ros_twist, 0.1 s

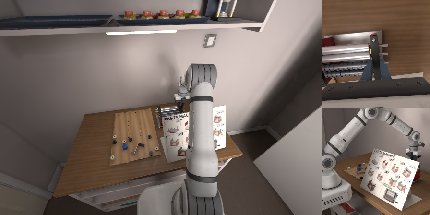R 658 -144 991, 0 0 -100, 1 -100 0, 17. Base. Camera 6 135 1608, 73 -14 -67, -18 -98 0

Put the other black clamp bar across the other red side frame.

twist: {linear: {x: -0.008, y: 0.004, z: -0.018}, angular: {x: 0.00, y: 0.00, z: 0.00}}
gripper: {position: 0.000}
cmd_vel: {linear: {x: 0.000, y: 0.000}, angular: {z: 0.00}}
